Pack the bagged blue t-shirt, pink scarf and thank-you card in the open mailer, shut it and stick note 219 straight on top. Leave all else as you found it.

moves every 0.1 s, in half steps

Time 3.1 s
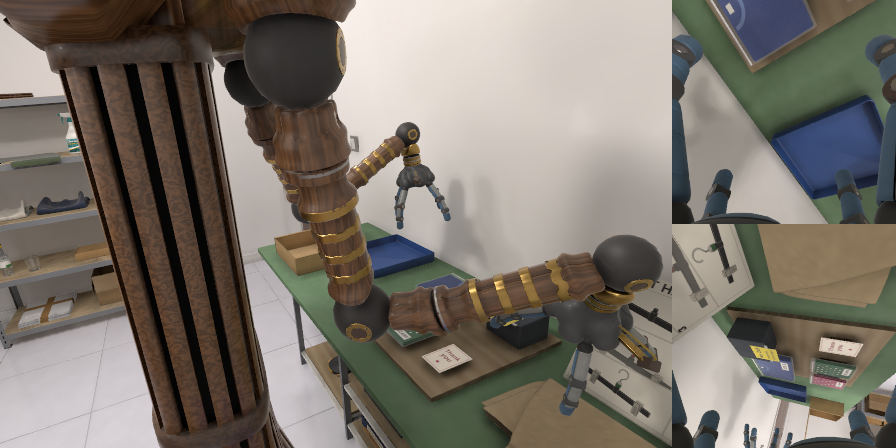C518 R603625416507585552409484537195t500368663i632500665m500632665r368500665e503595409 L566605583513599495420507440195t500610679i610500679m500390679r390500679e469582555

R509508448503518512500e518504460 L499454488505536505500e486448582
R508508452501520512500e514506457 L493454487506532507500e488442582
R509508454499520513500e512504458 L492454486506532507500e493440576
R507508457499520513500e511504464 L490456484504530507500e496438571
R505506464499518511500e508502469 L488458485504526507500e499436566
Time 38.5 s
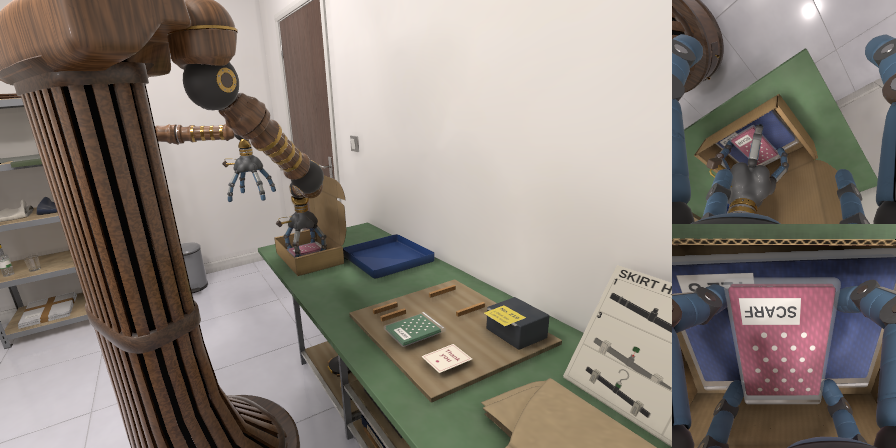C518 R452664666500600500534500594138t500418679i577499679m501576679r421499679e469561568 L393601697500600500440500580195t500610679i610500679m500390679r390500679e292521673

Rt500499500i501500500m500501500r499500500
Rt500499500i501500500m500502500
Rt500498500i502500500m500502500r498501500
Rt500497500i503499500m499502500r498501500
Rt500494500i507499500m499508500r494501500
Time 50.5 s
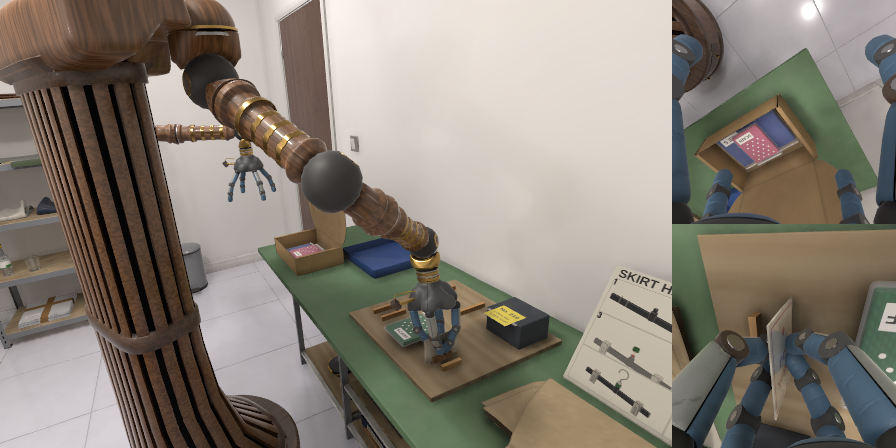C518 R555662472511597476537518591007t500487679i513500679m501514679r489499680e493535421 L393601696500600500440500580195t500610679i610500679m500390679r390500679e292521673

Rm499492495
R498494499i491499495r511500494
R498474499m499493496
R499454498e510470489
R499448498
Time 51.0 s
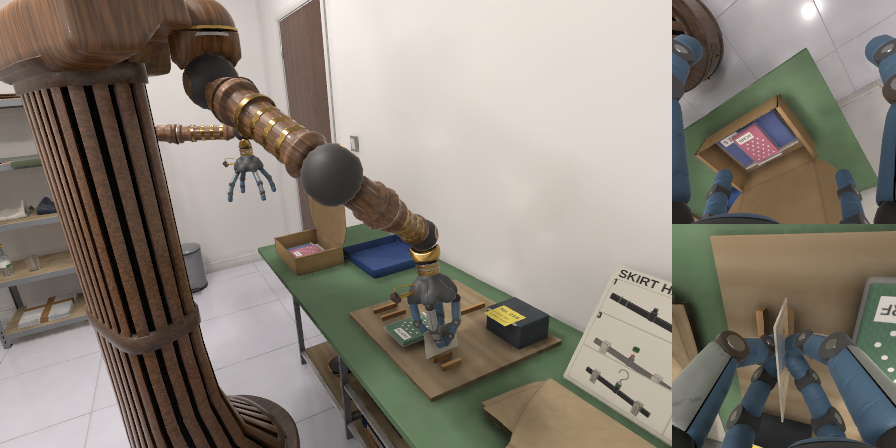C518 R555656471511597476537518591006t500488679i512501679m501513678r490500679e493532419 L393601696500600500440500580195t500610679i610500679m500390679r390500679e292521673

R498452501m499493497
R496470501
R498488499r511499494
hold
hold
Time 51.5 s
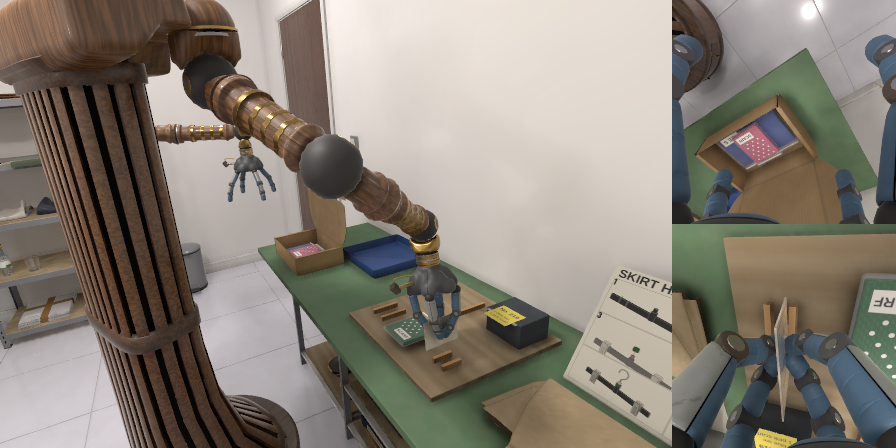C518 R555651472511597476537518591006t500488679i512501679m501513678r490500679e493528417 L393601696500600500440500580195t500610679i610500679m500390679r390500679e292521673

Rr512499494
hold
hold
Rr512499493
Rm498494496
hold
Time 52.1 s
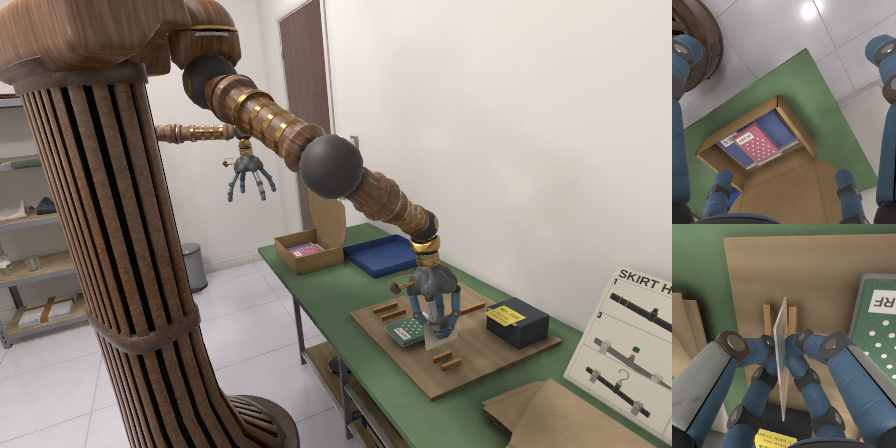C518 R555651472511597476537518591006t500488679i512501679m501513678r490500680e493528417 L393601696500600500440500580195t500610679i610500679m500390679r390500679e292521673

hold
R484496525502500501500m498494497
R469492556507500504500
R458490577510500506500
R451488589512500505500
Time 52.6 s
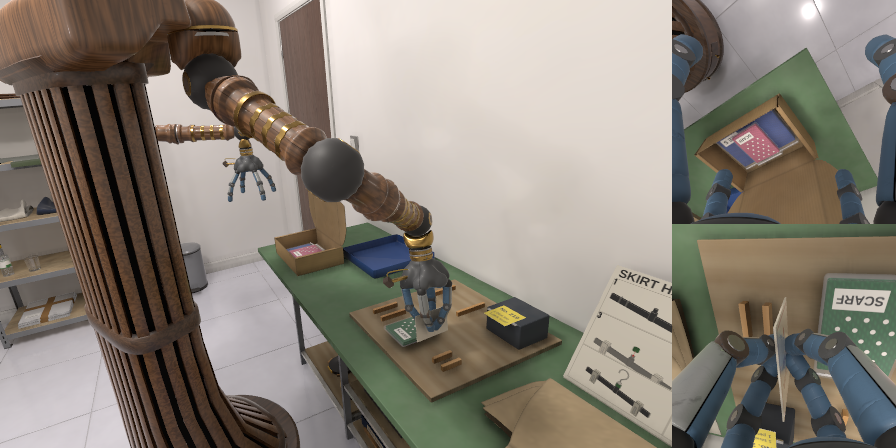C518 R551650480509598480537516592006t500488679i512501679m501513678r490500680e494530419 L393601696500600500440500580195t500610679i610500679m500390679r390500679e292521673

R447490597514498505500
R448490594512498505500e513522526
R448490594512500505500e516522529
R448490594512500507500r512498493
R448492594512500507500
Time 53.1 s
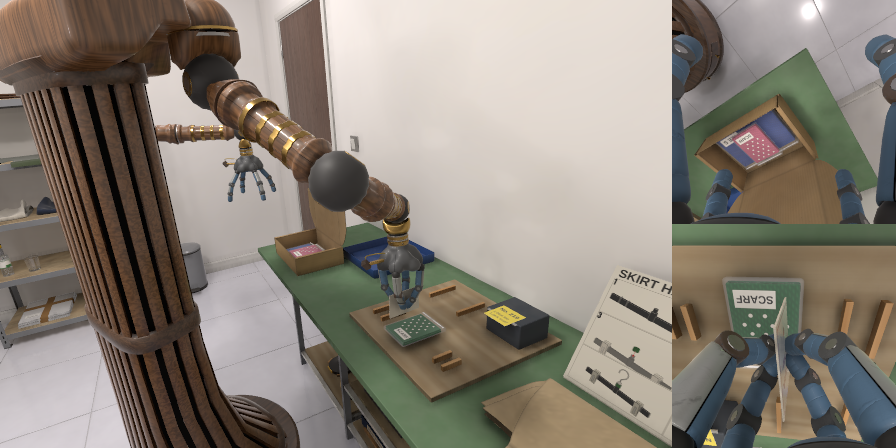C518 R535647509504600492536507593006t500488679i512501679m501513678r490500680e496537425 L393601696500600500440500580195t500610679i610500679m500390679r390500679e292521673

R448492594514500505500
R448492594514500505500
R450492594512500505500
R448494594512500505500
R450496594512500505500
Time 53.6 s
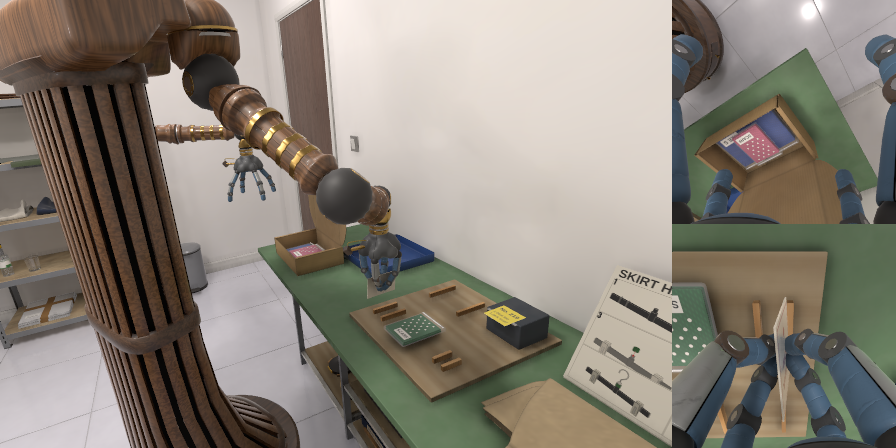C518 R521646535499600503536498593006t500488679i512501679m501513678r490500680e498547436 L393601696500600500440500580195t500610679i610500679m500390679r390500679e292521673

R448496594512498505500i492500496
R448494594514498505500
R448494594514500505500
R450496594512500505500i491500495m497495497
R450496594512500505500r513498492
